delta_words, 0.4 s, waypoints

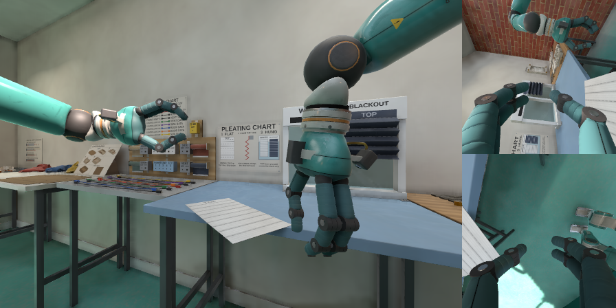R 113 116 259, -10 99 10, 15 12 -98, 39, tips 0 -28 146, 12 28 147, -12 28 146. L -119 -65 408, 100 0 0, 0 100 -9, 33, tips 0 26 145, 12 -24 147, -12 -24 146. Base. Head 0 0. Camera 983, 0 0 100, 100 0 0

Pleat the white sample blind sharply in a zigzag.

R left 7 down 28 away 85 tipaway 24 ccw 12 tipleft 6 open 1t500500500i500500500m500500501 L right 0 open 1t500500500i500500500m500500500 B500500500
